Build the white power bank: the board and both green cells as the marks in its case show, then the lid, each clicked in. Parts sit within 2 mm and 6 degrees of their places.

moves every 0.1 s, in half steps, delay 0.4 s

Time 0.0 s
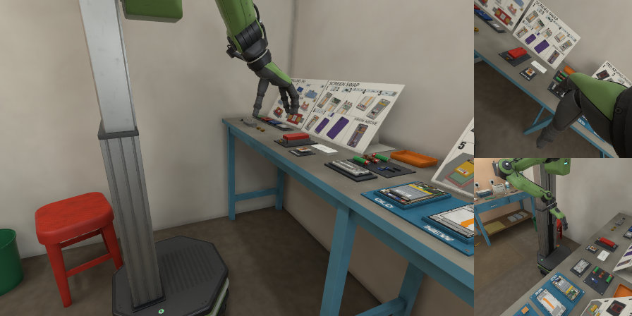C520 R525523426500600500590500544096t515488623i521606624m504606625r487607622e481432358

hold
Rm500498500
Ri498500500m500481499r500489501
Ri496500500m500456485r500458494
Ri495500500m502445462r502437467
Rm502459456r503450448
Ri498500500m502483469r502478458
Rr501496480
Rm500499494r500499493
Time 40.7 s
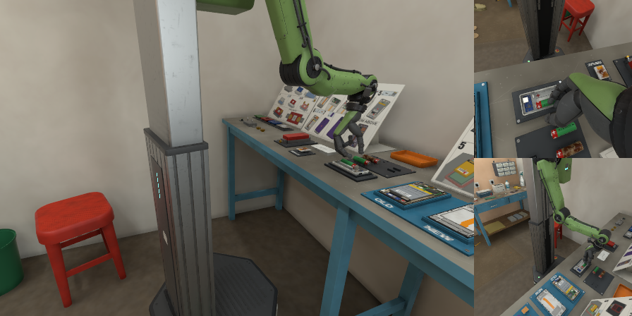C520 R598560440538582458423553535021t515529625i523565626m506565625r490540566e541494420

R515500510519570474500
R515498510522570474500
R516498508525570476500
R516498508528568479500
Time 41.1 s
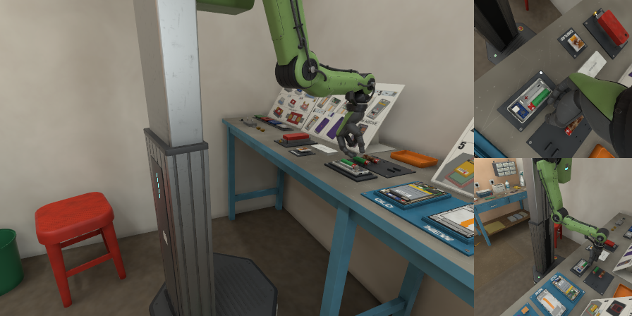C520 R601560442530578445463563569021t515529625i523565626m506565625r490540566e538495418

R515498507529568480500
R515498507534566481500
R513498506537564481500
R513498503541564482500
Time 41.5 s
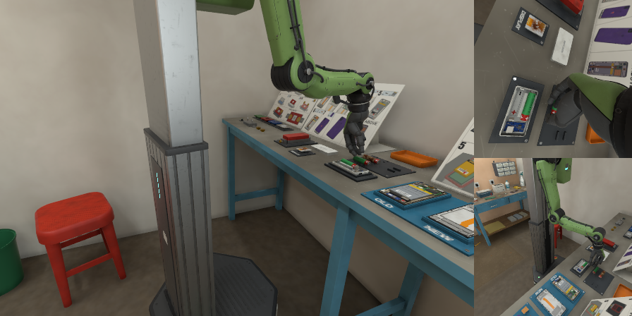C520 R603560444516582445514553584021t515529625i523565626m506565625r490540566e534496414

R513498503544562485500
R513500503547558484500
R513504503548554486500
R510510501542544491500
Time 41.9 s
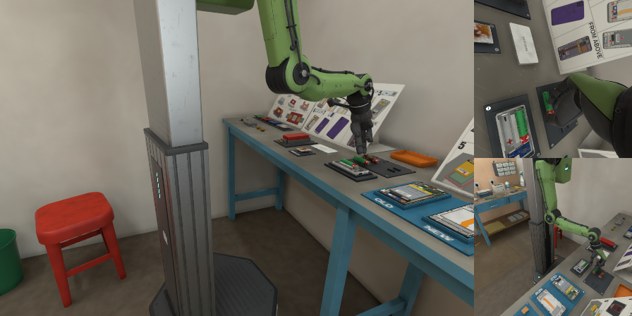C520 R606560447504592462560528575021t515529625i523565626m506565625r490540566e530498409

R506516499531530494500
R503512500518516497500
hold
hold
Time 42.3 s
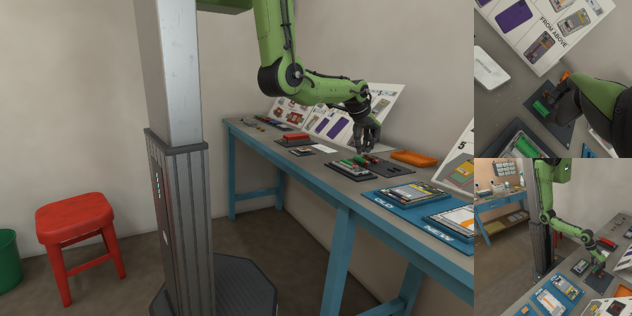C520 R609560448504600493588499547021t515529625i523565626m506565625r490540566e525499402

hold
R500508500500500500500
R500518500502502501500
R502522501503504503500
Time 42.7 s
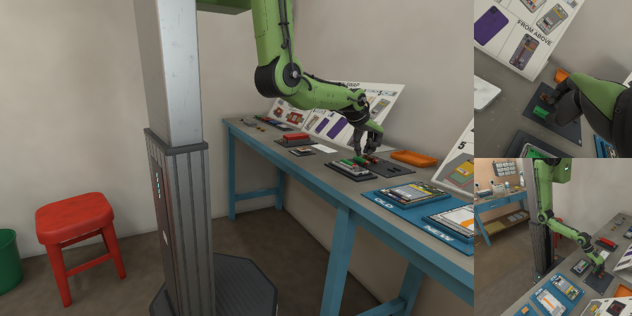C520 R610562449507599507594491533021t515529625i523565626m506565625r490540566e523499400

R502522501504504501500
R500520500504504501500
R498518499
R500510500
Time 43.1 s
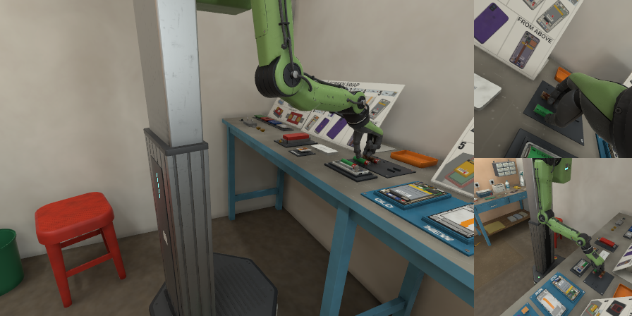C520 R610564449506599508594492532021t515529625i523565626m506565625r490540566e523499400

hold
hold
hold
Rt500507500i500495500m500496500
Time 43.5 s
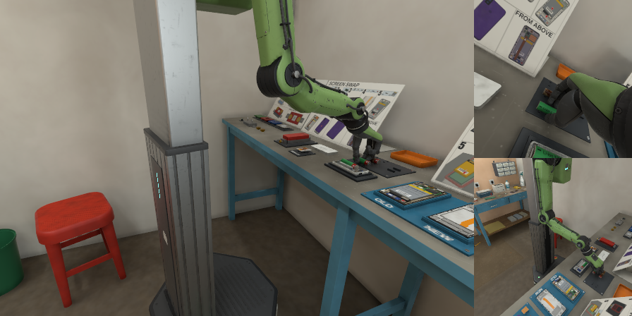C520 R610568449506599510595492530021t515529625i523565626m506565625r490540566e524498401

hold
Rt500507500i500494500m500496501
Rt500503499i500498500m500499500
Rt501507498i500497499m500498499r500500499
Rt501510497i499496498m500497498r500500497
hold
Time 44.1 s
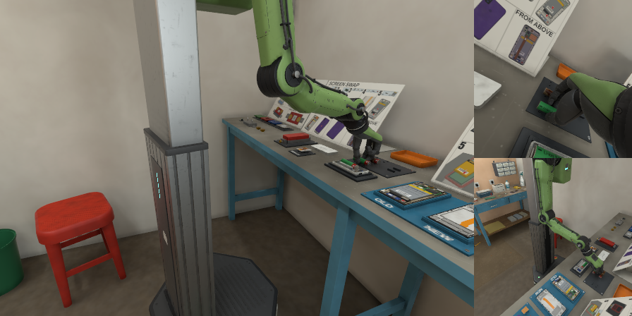C520 R610569449506599510595492530015t515532625i523562626m506562625r490540566e524498401

Rt501510497m500496498r500500497
Ri500495499r500500497
hold
Rr500500497
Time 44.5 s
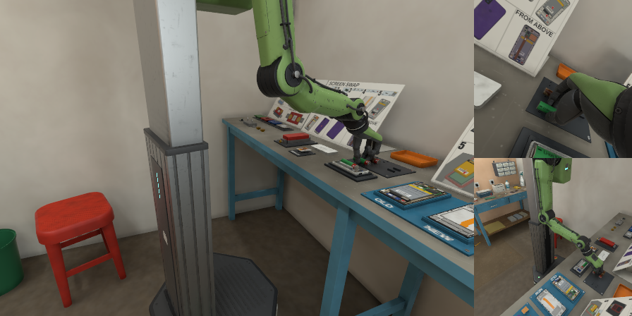C520 R610569449506599510595492530014t515532625i524561626m506562625r490540565e524498401

R500496500
R500486500
R496474499r500501499
R491462495
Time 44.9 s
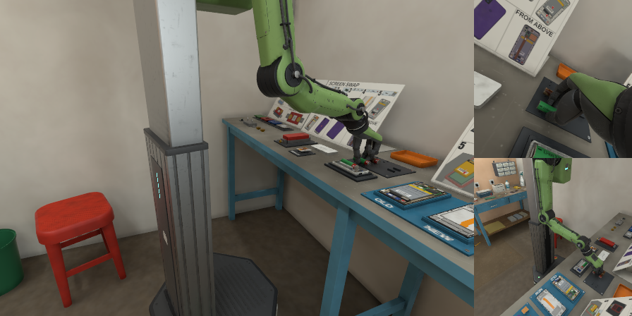C520 R610569449506599510595492530013t515533625i524561626m506562625r490540561e524498401

R472464484498498499500
R443478465r500501499
R423492454500496497500
R419498451500496497500
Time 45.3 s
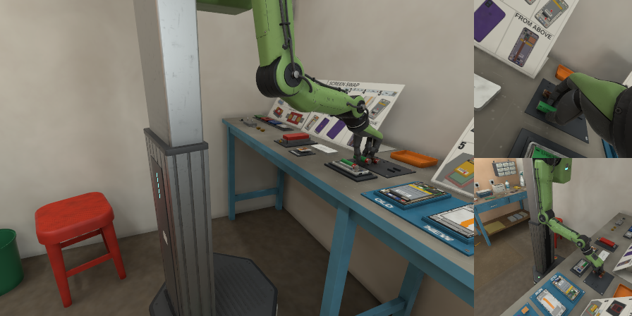C520 R610566449506599510595492530013t515533625i524561626m507562625r490540559e523499400

R429504457498496499500
R447512469498496499500
R470512483
R488506493
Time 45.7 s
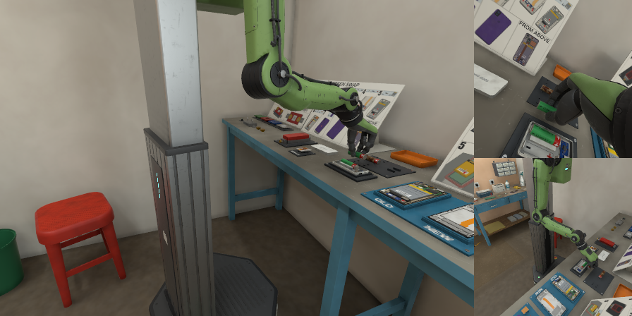C520 R600561443507599509594491531013t515533625i524561626m507562625r490542558e513498392

hold
hold
R499500502
hold
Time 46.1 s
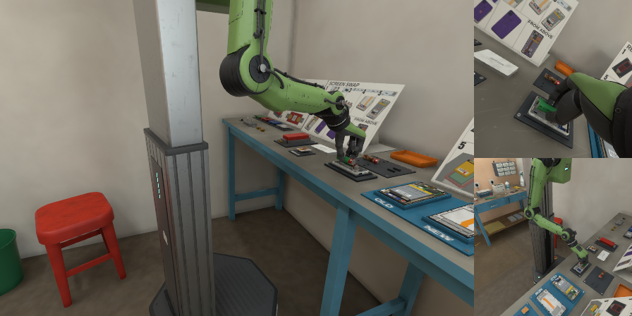C520 R588562435508599509593490534013t515533625i524561626m507562625r490542557e503496384

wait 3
R499502502504504501500
R497504503506506502500
R497508503506506502500
R499508502504504501500
R499510502
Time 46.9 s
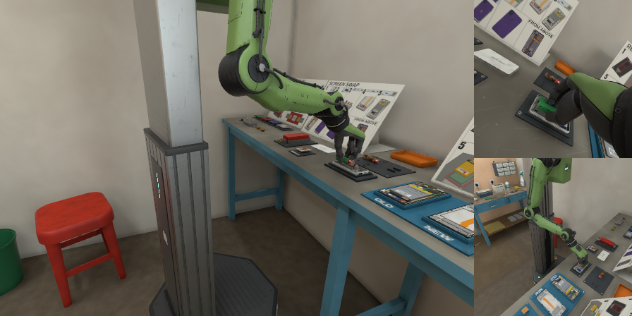C520 R588563435508599509593490534013t515533625i524561626m507562625r490542557e503496383

R499510502
R500506500
hold
hold
